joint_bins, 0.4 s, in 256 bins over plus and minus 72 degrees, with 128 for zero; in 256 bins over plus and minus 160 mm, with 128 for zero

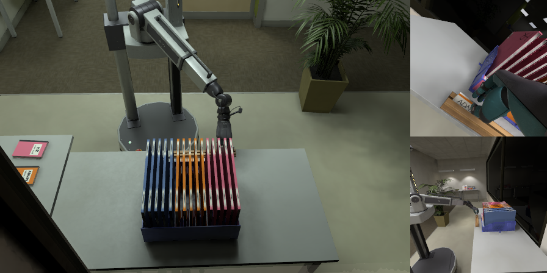R joints -29 72 153 -38 -43 61, 702 288 73, 9 -2 -100, 98 -18 9, 10, tips 15 35 122, 24 60 122, 6 60 123, -9 31 78, -18 32 70. Torso joints 713. Base. Camera 1680 -106 1359, -62 18 -76, 24 97 3

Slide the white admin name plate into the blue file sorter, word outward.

128 126 130 127 130 130 0 128 131 128 128 125 127 128 123 128 128 128 128 128 128 128 128 128 128 128
